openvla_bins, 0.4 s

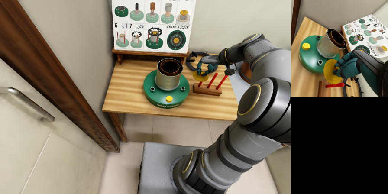R 261 -108 619, 0 56 83, -71 -59 39, 6, tips 12 30 105, 18 49 106, 3 48 105. Base. Head 6 56. Camera 1365, 0 -55 -83

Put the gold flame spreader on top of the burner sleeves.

66 95 115 128 98 82 0 129 128 128 128 128 128 128 128 128 128 128 128 128 128
